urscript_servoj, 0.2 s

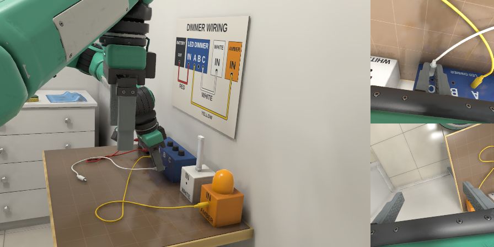R joints 60 64 -41 125 -88 115 -124, 449 -337 288, 0 0 -100, 0 100 0, 110. L joints 75 27 -98 99 -126 76 -93, 613 83 50, 34 4 -94, -14 99 0, 10. Torso joints 665. Base. Camera 396 -806 424, 30 92 -25, 95 -29 8
servoj([1.0451, 1.1089, -0.7102, 2.1813, -1.5445, 2.0087, -2.1628]) # right
rq_move(0) # right
servoj([1.3165, 0.4795, -1.7040, 1.7301, -2.1980, 1.3237, -1.6280]) # left
rq_move(231) # left
set_torso([0.665])
set_base([0.000, 0.000, 0.0000])

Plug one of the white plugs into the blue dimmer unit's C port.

servoj([1.3195, 0.4873, -1.7021, 1.7121, -2.1894, 1.3110, -1.6526]) # left
rq_move(254) # left
set_base([0.000, 0.000, -0.0002])
